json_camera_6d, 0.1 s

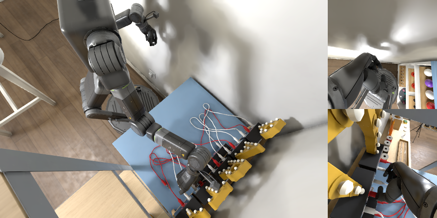R 130 358 754, 36 50 79, -79 62 -4, 20, tips 17 23 107, 16 72 108, 6 44 74, -10 41 65, -22 40 59. L -62 -404 1037, 19 84 52, -31 55 -78, 8, tips 18 -31 106, 18 -63 108, 7 -44 74, -10 -41 66, -21 -39 60. Base. Camera 940, 3 -35 -94
{"right": {"position": [0.130, 0.358, 0.754], "rotation": [0.507, 0.604, -0.615, -0.785, 0.618, -0.040], "gripper": 0.020, "thumb": [0.017, 0.023, 0.107], "index": [0.016, 0.072, 0.108], "middle": [0.006, 0.044, 0.074], "ring": [-0.010, 0.041, 0.065], "little": [-0.022, 0.040, 0.059]}, "left": {"position": [-0.062, -0.404, 1.037], "rotation": [0.933, 0.008, -0.361, -0.306, 0.550, -0.777], "gripper": 0.008, "thumb": [0.018, -0.031, 0.106], "index": [0.018, -0.063, 0.108], "middle": [0.007, -0.044, 0.074], "ring": [-0.010, -0.041, 0.066], "little": [-0.021, -0.039, 0.060]}, "base": [0.000, 0.000, 0.000]}

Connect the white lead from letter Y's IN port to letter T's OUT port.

{"right": {"position": [0.106, 0.337, 0.747], "rotation": [0.549, 0.560, -0.621, -0.755, 0.651, -0.080], "gripper": 0.016, "thumb": [0.017, 0.026, 0.107], "index": [0.017, 0.071, 0.108], "middle": [0.006, 0.043, 0.074], "ring": [-0.010, 0.040, 0.065], "little": [-0.022, 0.040, 0.059]}, "left": {"position": [-0.062, -0.404, 1.037], "rotation": [0.932, 0.007, -0.362, -0.306, 0.549, -0.778], "gripper": 0.008, "thumb": [0.018, -0.031, 0.106], "index": [0.018, -0.064, 0.108], "middle": [0.007, -0.043, 0.074], "ring": [-0.010, -0.040, 0.065], "little": [-0.021, -0.039, 0.060]}, "base": [0.000, 0.000, 0.000]}
